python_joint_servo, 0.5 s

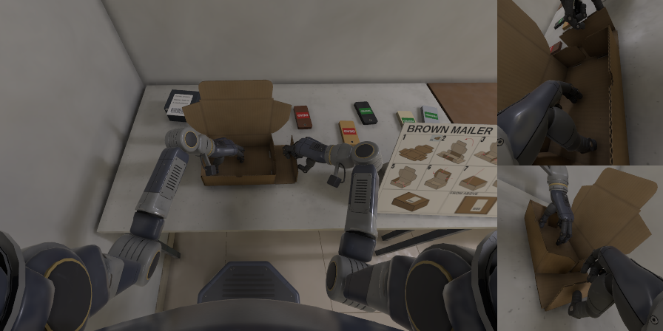R joints 16 12 2 84 56 -80 -71, 484 -147 56, 14 34 -93, 57 74 35, 22, tips 16 19 106, 17 68 108, 6 44 74, -10 40 66, -22 39 60. L joints 19 21 -33 78 39 -69 -49, 499 69 16, 1 -1 -100, -52 85 -1, 80, tips 15 2 124, 24 -94 126, 6 -92 125, -10 -41 64, -21 -39 58. Torso joints 617. Base. Head 0 59. Camera 98 -1 682, 51 0 -86, 0 -100 0
right.servo_j([0.271, 0.204, 0.030, 1.465, 0.969, -1.401, -1.237])
right.gripper.move(0.022)
right.move_thumb(0.016, 0.019, 0.106)
right.move_index(0.017, 0.068, 0.108)
right.move_middle(0.006, 0.044, 0.074)
right.move_ring(-0.010, 0.040, 0.066)
right.move_little(-0.022, 0.039, 0.060)
left.servo_j([0.328, 0.364, -0.574, 1.367, 0.675, -1.213, -0.855])
left.gripper.move(0.080)
left.move_thumb(0.015, 0.002, 0.124)
left.move_index(0.024, -0.094, 0.126)
left.move_middle(0.006, -0.092, 0.125)
left.move_ring(-0.010, -0.041, 0.064)
left.move_little(-0.021, -0.039, 0.058)
torso.move(0.617)
base.move(0.000, 0.000, 0.000)
head.move(-0.001, 1.033)

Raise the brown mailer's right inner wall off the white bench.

right.servo_j([0.270, 0.245, -0.011, 1.481, 0.826, -1.486, -1.253])
right.gripper.move(0.019)
right.move_thumb(0.016, 0.018, 0.106)
right.move_index(0.019, 0.059, 0.108)
right.move_ring(-0.010, 0.040, 0.065)
right.move_little(-0.021, 0.039, 0.059)
left.servo_j([0.332, 0.352, -0.573, 1.343, 0.685, -1.194, -0.879])
left.gripper.move(0.079)
left.move_thumb(0.015, 0.000, 0.125)
left.move_middle(0.006, -0.094, 0.125)
left.move_ring(-0.010, -0.041, 0.063)
left.move_little(-0.021, -0.039, 0.057)
head.move(0.000, 1.033)
